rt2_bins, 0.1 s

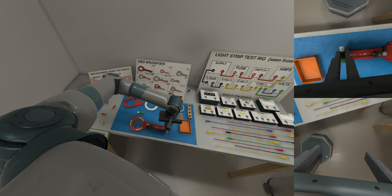R 449 -427 430, 0 0 -100, 0 -100 0, 128. L 467 111 54, 0 0 -100, -43 90 0, 13. Base. Head 33 50. Camera 120 41 756, 54 35 -77, 55 -84 0

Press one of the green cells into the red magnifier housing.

0 128 128 128 128 128 128 0 127 135 128 129 128 163 238 128 128 128 128 128
